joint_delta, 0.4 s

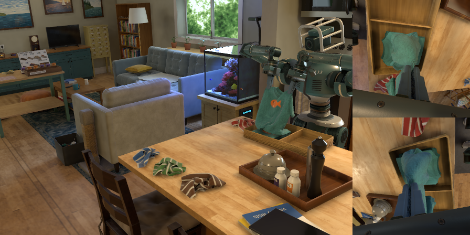R joints 126 35 -94 114 106 -83 -12, 405 -76 288, 31 11 -94, -95 -1 -32, 3. L joints 128 36 -97 114 107 -80 -13, 407 78 286, 32 -13 -94, 95 -1 32, 3. Torso joints 458. Base. Camera 2038 1264 843, -54 -77 -33, -81 59 -5

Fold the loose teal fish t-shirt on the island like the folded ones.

R552479525417545445448500 L548477528418542440455498 B500500500
